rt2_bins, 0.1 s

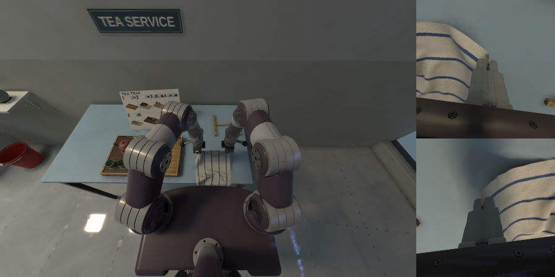R 440 -126 102, 3 0 -100, -100 0 -3, 2. L 436 63 100, 2 0 -100, 100 0 2, 2. Base. Head 0 57. Camera 14 0 916, 54 0 -84, 0 -100 0

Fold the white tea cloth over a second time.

0 143 128 125 128 125 128 249 144 128 125 128 125 128 255 128 128 128 128 128
